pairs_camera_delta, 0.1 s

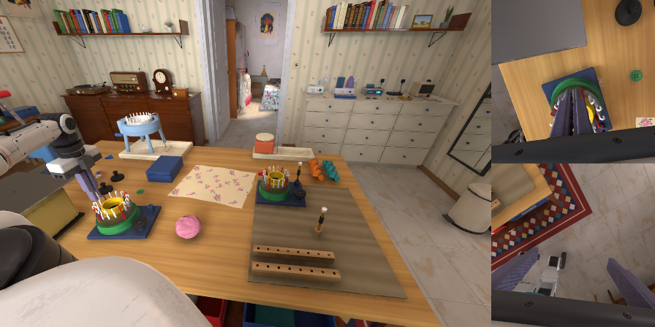R 434 169 85, 0 85 52, 70 38 -61, 128. L -518 112 673, 0 85 52, 18 -51 84, 3. Base. Head 46 32. Camera 572, 0 -85 -52

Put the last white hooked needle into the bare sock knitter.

R: position x=+0 y=+0 z=+0 | L: position x=+0 y=+4 z=+3 grip=-3 | base forward=+0 left=+0 turn_left=+0.0 | head pan=-0.1 tilt=+0.1
